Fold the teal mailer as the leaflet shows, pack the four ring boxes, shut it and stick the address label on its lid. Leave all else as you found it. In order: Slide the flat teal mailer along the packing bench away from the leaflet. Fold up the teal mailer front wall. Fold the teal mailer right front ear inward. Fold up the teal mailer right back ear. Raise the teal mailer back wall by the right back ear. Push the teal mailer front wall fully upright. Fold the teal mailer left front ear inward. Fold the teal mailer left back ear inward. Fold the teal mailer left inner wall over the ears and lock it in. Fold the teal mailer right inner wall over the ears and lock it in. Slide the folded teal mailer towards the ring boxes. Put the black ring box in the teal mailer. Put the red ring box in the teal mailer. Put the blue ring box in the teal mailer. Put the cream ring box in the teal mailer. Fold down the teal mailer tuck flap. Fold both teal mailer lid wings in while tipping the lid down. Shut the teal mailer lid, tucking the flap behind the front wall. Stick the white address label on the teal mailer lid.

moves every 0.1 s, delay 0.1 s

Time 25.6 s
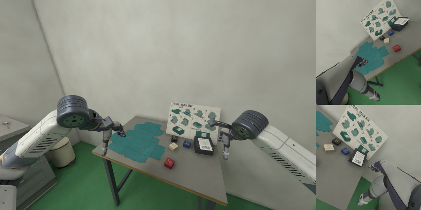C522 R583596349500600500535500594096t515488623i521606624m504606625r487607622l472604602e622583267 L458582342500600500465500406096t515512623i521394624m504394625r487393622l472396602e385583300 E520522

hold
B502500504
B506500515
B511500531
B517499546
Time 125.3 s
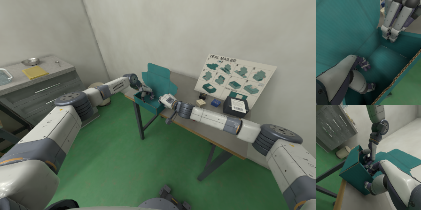C544 R514624382488580559433449555010t514537622i525562625m507563626r489543556l478542551e604588296 L485633404498600498418497443044t514483625i524423625m506424625r490460567l478461559e427573324 E506544

R500502504508501506500 Lm500490504
Li501498501
R500501505502500502500 Li500499501
Rt507527487m499480488
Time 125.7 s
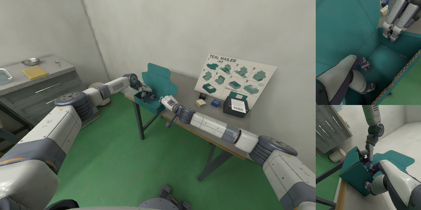C544 R514624382484574566437441551010t513538622i525562625m506564626r489543556l478542551e604598290 L485633404498600497418497443044t514483625i524423625m506423625r490460567l478461559e427573324 E506544

hold
Li501499500
hold
R498501505499500500500t504518493i497490496m497486493
R497500506496499496500t501504499i499498500m499497499
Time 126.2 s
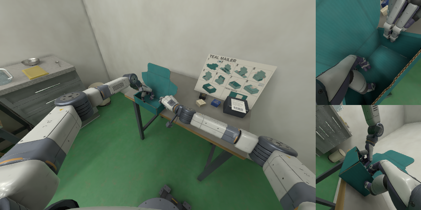C544 R515624382484573566438441551010t514538622i525562625m509564626r489543556l478542551e604598290 L486633404498600497418497443044t514483625i524423625m506424625r490460567l478461559e427573324 E506544

R496499507492498493500t500498500i500501500m500501500
R496499508489498490500t500497500i501504500m501504500
R496501508487499489500t500497500i501506500m501506500e493449527 Li500500501
R497503507487499488500
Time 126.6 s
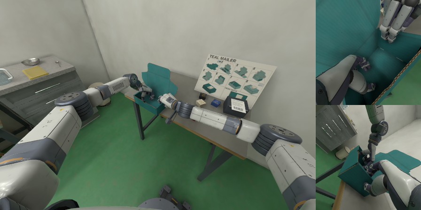C544 R514623382490581557432452555020t514532623i525566625m508566626r489543556l478542551e604588296 L486633404498600498418497443044t514483625i524423625m506424625r490460567l478461559e427573324 E506544

R498505506487499487500t500501499
R498506506486499486500 Li500501500
R497506507486500485500t499502499 Lm501489503
R497506507486500486500i500498499
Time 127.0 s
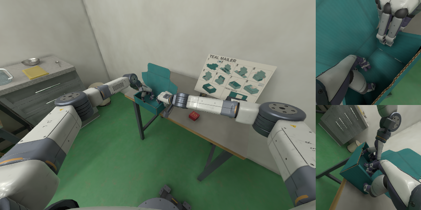C544 R513624383504590543425474560024t514531622i525570625m509570626r489543556l478542551e599570305 L486633404498600497418497443044t514483625i524423626m506424626r490460567l478461559e427573324 E506544

R497507506486500486500t500498500i499499499m499500499r500499502l500499501 L497520498m501489503
R497509506486500485500t501497501r500498506l500499503
R496511507487500485500t501493501i498502500m498501499r500499505l500499503 Li500502499
R495512507488500485500t502493502i498503501r500499503l501498506e462491511
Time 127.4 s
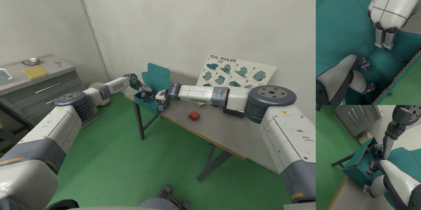C544 R513626384522594527422500563027t514528623i524569625m508569625r490541559l478541553e588558311 L486633404498600497418497443044t514483625i524423626m506424625r490460567l478461559e427573324 E506544

R496512505489500486500r500500502l501499503e465495509
R497508504493500491500t501498501r500500502l500500503 Li499502500
Rt500501500r500500502l500500502 Lm501489504
Rr500500502
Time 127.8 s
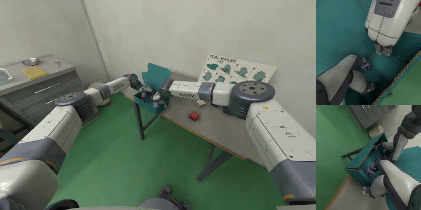C544 R512629384536592516424519562035t515522625i523573626m507570625r490541562l478540557e575556314 L486633404498600497418497443044t514483625i524423625m506424625r490460567l478461559e427573324 E506544

Ri501499500r500500502 Lm502488504
Rr500500502l501500501 Li499502501
Rl501500501
hold
R500504502r500499501 Li499503500
Ri501498499
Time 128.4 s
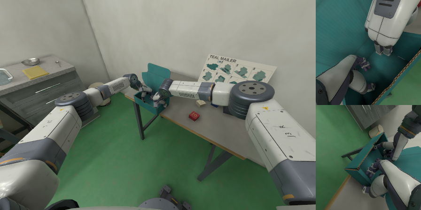C544 R512629384536592516424519562034t515523624i523573626m506570625r490541565l479539559e575556314 L486633404498600497418497443044t514483625i524423626m506424625r490460567l478461559e427573324 E506544

hold
hold
R501503502i499500500 Li499503500
Rt500508499i499497500m500497499r500500499l500500499
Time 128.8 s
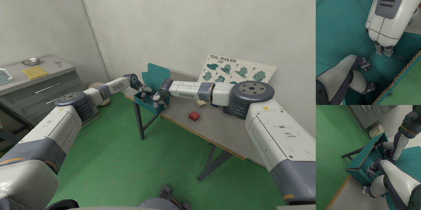C544 R512629384536592516424519562033t515523624i524572625m506570625r490540566l479539559e575556314 L486633404498600497418497443044t514483625i524423626m506424625r490460567l478461559e427573324 E506544

R502503502r500501498l500500498
Rr500500497
R501503502499500499500t500505499i500495500m500497500r500501498l500500498
R501502502t500506498i500495499m500496499r500500498 Li499504500
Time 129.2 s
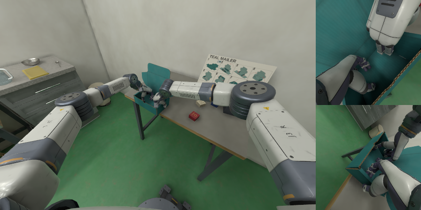C544 R513629383536592516424519562027t515528624i524572625m507568624r490540564l478539558e576556314 L486633404498600497418497443044t514483625i524423626m506424625r490460567l478461559e427573324 E506544

R501502502t500507498i499494499m500496499
R501502502t501508498i499494499m500496499r500500498l501501499 Lm502487504
R501502502499500500500t501508498i499494499m499495499l501501499
R502502502t501509498i500493499m499494499 Lm502487503
Rt501510497i500492498m499492498l500500499
R502503502500500500500t501511497i499491498r500501499 Li498504499
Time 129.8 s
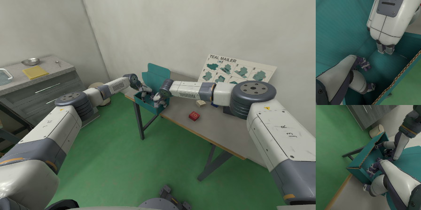C544 R513629383536592515424520562023t515531623i523570625m506567625r490541561l479540556e576556314 L486633404498600497418497443044t514483625i524424626m506424625r490460567l478461559e427573324 E506544

R503502501503500504500t501512497i499490498m500491497
R504501501507500509500t501513497m500491497l500500499
R504500500509500513500t501514495i499489497m500490496r500500499 Lm502487504
R504500500510500514500t501515495i499488497m500489496
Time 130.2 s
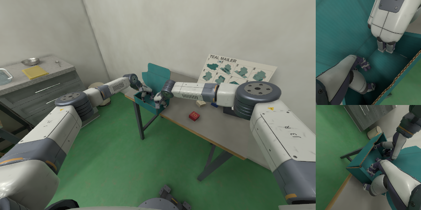C544 R514629383532593520423513562020t516532623i524569625m506566625r490541561l478540555e580556313 L486633404498600497418497443043t514483625i523425625m507424625r490460567l478461559e427573323 E506544

R503500500510500514500t501516495i498488497m500488496r500500499 Lm502486504
R503500500510500513500e527511490 Li500502501
R502500501506500509500t501518494i498488497m499488495r500501499l501501499 Li500501501
Rt501519493i499488496m499487494 Li501501501
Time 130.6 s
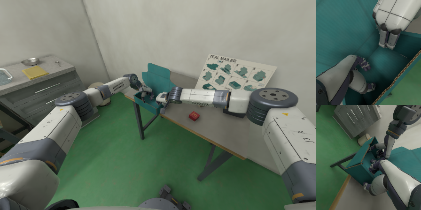C544 R514628382515593532422491562017t516534623i523566625m507565625r490541560l478540554e591560309 L486633404498600497418497443043t514483625i523425625m507424625r490460567l478461559e427573323 E506544

Rt501520493i499487496m499485494 Lm501486504
Rt502521492i499486496r500500499l500500499 Li501501500
Rt502523491m499485493 Li501500500
Rt502524490i498487496m499485493r500500499
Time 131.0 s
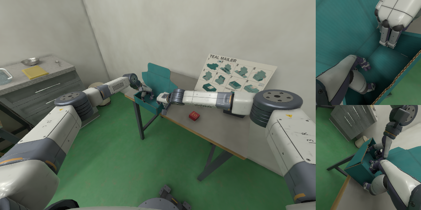C544 R514628382512593534423487562014t515535623i524564625m507563625r490542559l479541553e593561308 L486633404498600497418497443043t514483625i523425626m507423625r490460567l478461559e427573324 E506544

Rt502525490i498487496m498485493 Lm500486504
Rt502526489m498485493r500501499
Rt502527488i498488496m498485493l500501499 Li501499500
Rt503528487m500486493
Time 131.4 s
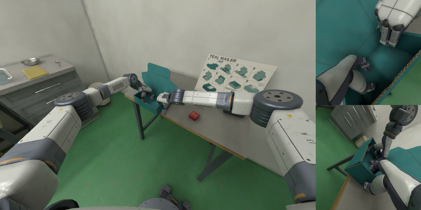C544 R514628382512593534423487562007t515537623i523559624m506559624r490542558l478541553e593561308 L485633404498600497418497443043t514483625i524425625m507424625r490460567l478461559e427573324 E506544

Rt503528486i499491496m500486493r500500499
R498500504500500500500t502521492i499493498m500490496 Li500498500m500487504
R497501505498500497500t500506498i500498499m498497499
R496501506495500495500t500499500i500501500m498501500r500500501
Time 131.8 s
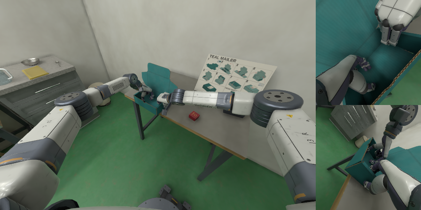C544 R514628382512593534423487562004t516538623i523557623m507557624r490543557l478542552e593561308 L485633404498600498418497443043t514483625i524425625m506424625r490460567l478461559e427573324 E506544

R495502507494500493500t500497500i500504500m499504500
R496503507493500492500t500495500i500507501m500507500l500499501
R496506506491500489500t499494500i500507501m500507501r500500503l501498503 Li500498501
R496508506489500487500t499492500i500507501m500508501l500499502 Lm501487504
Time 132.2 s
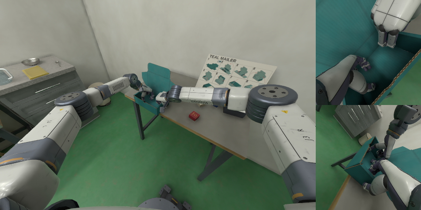C544 R513628383519594528422497563014t516531624i523560624m505561624r490543558l478542552e587557311 L486633404498600498418497443044t514483625i524424625m506423625r490460567l478461559e427573324 E506544

R495511506489500485500t499492500i500506501m501506501r500498505l501498503
R496511506489500485500t499500501i500501501m501500501r500498504l501498503
R498509504492500490500t500503500r500500502l501498503 Li500498500
R500505502496500495500t500506500i501496500m500495500r500499503l500500504e488499502
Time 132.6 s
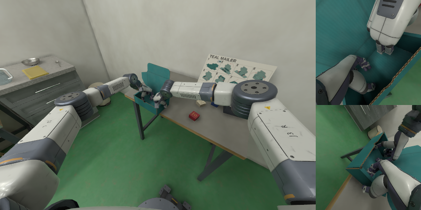C544 R513630384536592516424520562029t515524624i523568625m506568625r490541563l479539556e575556314 L486633404498600497418497443044t514483625i524424626m506423625r490460567l478461559e427573324 E506544

Rt500502500i501499500m500499500e497497501
R501503502499500499500t501509498i500496499m500497499r500499501l500501501 Lm501488504
R501504502t502520494i499491497m500492496r500501498l500501498
R501504502499500499500t500501500i500495500m500495500r500500501l500500501
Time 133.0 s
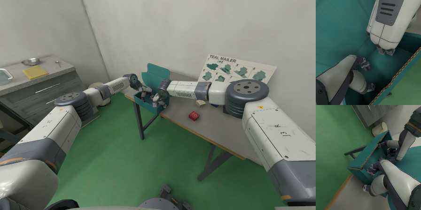C544 R513631383541590512425525561020t515529624i524564625m506564625r490540565l479539559e571556314 L485633404498600498418497443044t514483625i524424625m506423625r490460567l478461559e427573324 E506544

R501503503499500499500t500496501l500500501 Li500497500
R499503503i500500501m500499502
Ri500497501m500496501
Ri500496500
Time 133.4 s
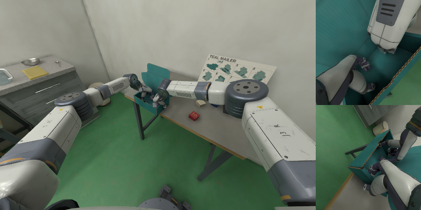C544 R513631383542590511425527561015t515530624i524559625m506559625r491540566l478539560e571556314 L486633404498600498418497443044t514483625i524423625m506423625r490460567l478461559e427573324 E506544

R501503503i500496500m500495500 Lm501488504
Ri500499500m500494500
Rt501512497i499494498m500495497r500500499l500500499 Li499499501
Rt502525492i497488495m499490494r500500497l501500498
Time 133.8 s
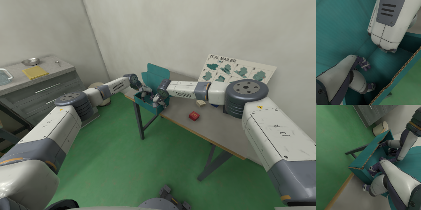C544 R513631383542590512425527561012t515528624i524557626m506554626r491540566l478539560e571556314 L486633404498600498418497443044t514483625i524423625m506423625r490460567l478461559e427573324 E506544

R501502503500500501500t504535485i496483492m498485490l501500497
R501501502501500503500i496483492m498485490r500500497
R501500502502500504500t504532485i497482492m498483490r500500497l501500497 Li499500500
R501500502502500504500
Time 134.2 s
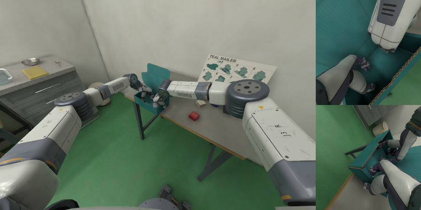C544 R513631383541591512425525561005t516534624i521554625m509554625r491540563l479539557e572556314 L486633404498600497418497443044t514483625i524423626m506423625r490460567l478461559e427573324 E506544

R501500502502500503500r500500497l500500498 Lm501488504
Rt504533484m499485491r500500497l500500498
Li500500499
Rt504533484r500500497l500501498 Lm501488504
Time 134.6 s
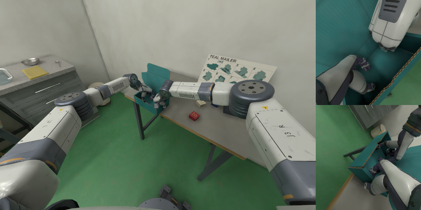C544 R513631383537592514423522561004t515534624i520553625m505552624r490542563l479539554e575556314 L486633404498600497418497443044t514483625i523424626m506424625r490460567l478461559e427573323 E506544

Li501500500m501488504
Lm501487503
Rt503533484r500500497l500501499
R501501503 L497518498
R501502503 L498515500
R500503503t502533484r500500498l500501499 L500513501
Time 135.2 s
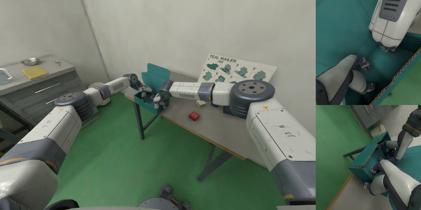C544 R513631383537592515423521561004t515534624i520553625m506552625r490544559l479541552e575556314 L486633404498600497418497443044t514483625i524423625m507424625r490460567l478461559e427573323 E506544

L501510502i500501501
R502503504500500500500 L503509503497499503500m500487504
R507503505500498500500 L506509503497498502500
R514503509500497500500m499485492r500499498 L511510504498496502500
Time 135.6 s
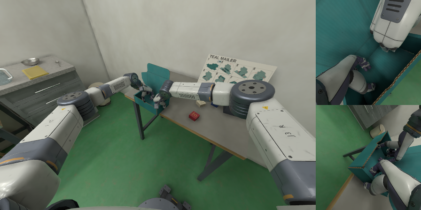C544 R513631383537592515423521561004t515534624i520553625m506552624r490544558l478542551e575556314 L486633404497600496418495443043t514483625i524425626m507424625r490460567l478461559e429572324 E506544

R521503511500495500500 L515510504498495502500m500487503
R525503513500494500500 L519510504498494502500i500499499
R528503513500494500500e515502497 L520510504498494501500i500498499m500486503
R527503513500494500500 L520510504498493501500
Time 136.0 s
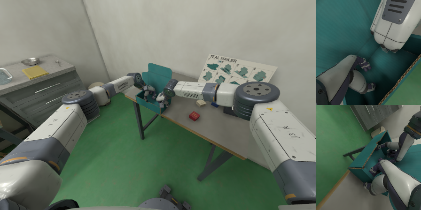C544 R519631385536592517420521556004t514534623i520554625m505553625r490544557l478542551e580557313 L491633406497600495422494438043t514483625i524425626m506425626r490460567l478461559e434572325 E506544

R527503513500494500500 L520510504498493501500i500499500
R526504513500493500500 L520510504498493502500
R527504513500493500500 L521510504498494502500
R527504513500494500500 L521510504498494502500m501485502e524498503
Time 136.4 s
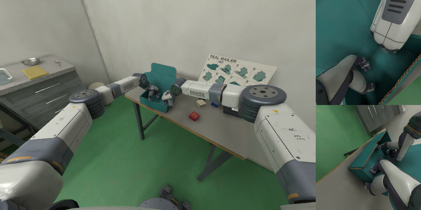C544 R528632390534592520415521548004t514534623i520554625m505553625r490544556l478542551e584559311 L498633407497600495428495431043t514483625i524424625m506425626r490460567l478461559e439572326 E506544

R527504513500494500500t502532484 L521510504498493501500
R525504512500495500500 L519510503497494501500
R521504511500496500500 L515510503497495501500m501485503
R514504508500497500500 L510510501
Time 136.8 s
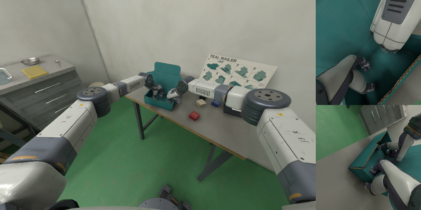C544 R537631394532592523411521541004t514534623i520554625m505553625r490544556l478542551e588562310 L506633409497600495434495425044t514483625i524423625m506424625r490460567l478461559e447569327 E506544

hold
R505504503
Lm502485503
Li500501501
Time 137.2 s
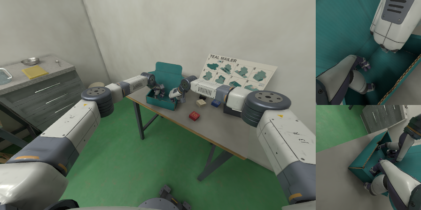C544 R539631395532592524410521538004t514534623i520554625m505553625r490544556l478542551e588563310 L508633409497600495436494423044t514483625i524423625m506424625r490460567l478461559e449569327 E506544

Rt500523491i500487494m500489494 L502508500
R504503503t500507498i500496499m500497499 L501501499498500500500
R502503503t500499500i500501500m500501500 L499492499499499500500
R500502502t500497500i499504500m500504500 L497480499500499500500i500500499
Rt500500499i500501500m500501500 L496468500501498499500m500500499
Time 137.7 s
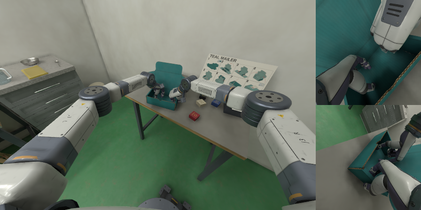C544 R539631395532592524410521539007t514532624i520554625m504554625r490543556l478542551e588562309 L507631408498600495437494423050t514483625i524424626m508411628r490460567l478461559e447568326 E506544

R499501500t500499499i500503500m500502500 L496462500502498499500m499507499
R498500500500500502500t500494500i500508500m500510500r500499502l500499501 L495462498503498499500m499511498e481477500
R499499500502500505500t501493500i502509500m501511500r500497503l500499504e507500498 L492465495m499510498e479476498
R502499500503500509500t501494501i503508500r500498506l500499503 L486469491502499499500m499507498
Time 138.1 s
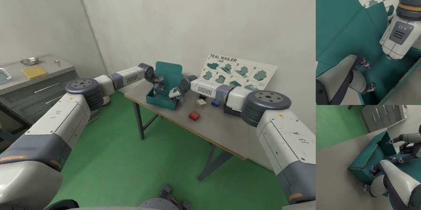C544 R538630395531592524410520539018t514528623i520560625m504560625r490543557l478541551e588562309 L506616408499600498438498421046t514483625i524424625m507418627r490460567l478461559e440561326 E506544

R504498500505500513500t501500501r500499504l501499506 L478473483
R505500499506499516500i502503500m501502500r500500504l500500503 L472479477
R506500500507499517500r500500504l500500503 L473485479
R506501501506499516500m501501500r500500505l500500502 L480490485
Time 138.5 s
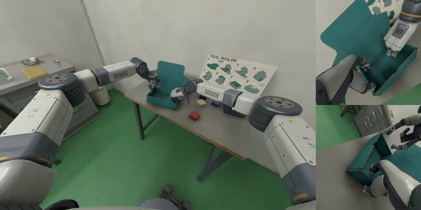C544 R539630395515594531408502539027t515525625i523567625m506567625r490541562l478540557e595566306 L497607401500600500439500421044t514483625i524424625m506423625r490460567l478461559e427554324 E506544

R504506501504500511500r500500505 L490495492
R503511501r500499505
R501514500t500502499r500499504
R501514500l501499501
